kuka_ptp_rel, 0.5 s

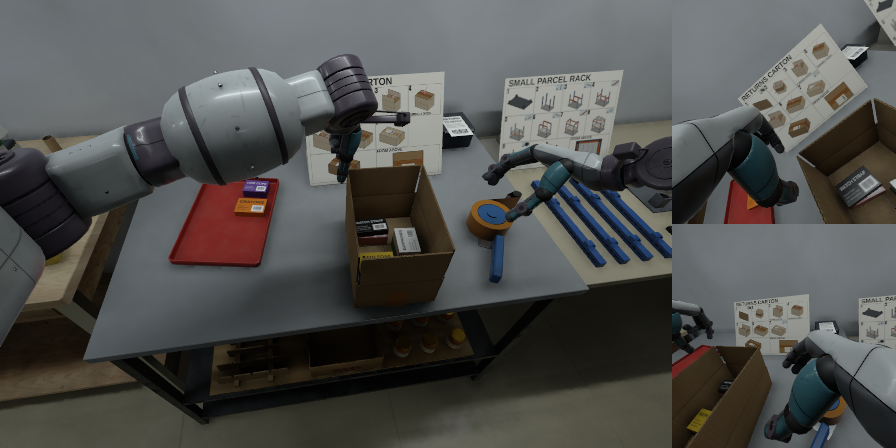R joints 33 86 -31 108 110 -26 18, 627 -421 282, 5 64 -77, 100 -7 1, 91, tips 21 2 154, 30 114 155, 6 113 154. L joints 93 18 -80 96 39 -86 67, 761 -100 290, 1 8 -100, -100 9 -1, 34, tips 21 -21 153, 21 -96 154, 8 -54 92. Torso joints 508. Base. Head -8 49. Camera 174 -11 756, 66 -9 -75, -13 -99 0

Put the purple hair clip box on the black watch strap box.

R: PTP_REL {A1 -0.03, A2 0.03, A3 0.02, A4 -0.04, A5 0.18, A6 0.01, A7 -0.16}
R: GRIP(90.5)
L: PTP_REL {A1 -1.29, A2 9.39, A3 1.95, A4 -8.82, A5 5.66, A6 15.45, A7 -15.52}
L: GRIP(34.6)
